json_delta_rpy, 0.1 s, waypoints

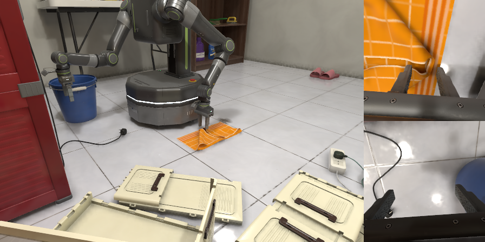R 581 -95 230, 0 0 -100, 0 -100 0, 110. L -7 370 45, 0 1 -100, 4 -100 -1, 44. Camera 820 1244 634, -55 -72 -42, -79 61 -1

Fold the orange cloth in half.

{"right": {"position": {"x": 0.6, "y": -0.3, "z": 0.6}, "rotation": {"roll": 0.1, "pitch": -0.1, "yaw": 0.0}}, "left": {"position": {"x": 2.6, "y": 36.0, "z": 30.0}, "rotation": {"roll": -0.2, "pitch": -0.1, "yaw": 9.6}}}
